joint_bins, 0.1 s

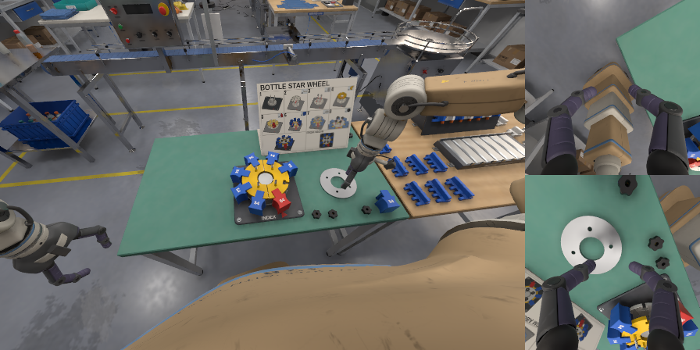R joints 101 62 -121 108 -67 -2 2, 333 -412 106, 1 1 -100, -67 74 0, 49, tips 0 -33 146, 0 33 147. L joints 107 58 -117 130 -75 -2 -55, 289 346 153, 0 0 -100, 83 -56 0, 47, tips 0 32 146, 0 -32 146. Torso joints 581. Base. Head -17 54. Camera 86 -22 621, 55 -17 -81, -30 -95 0

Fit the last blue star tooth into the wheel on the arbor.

128 146 128 129 126 126 138 100 128 128 128 128 128 128 128 128 128 128 128 128 128 96 128 128 128 128 128 128 128 128 128 128 128 128
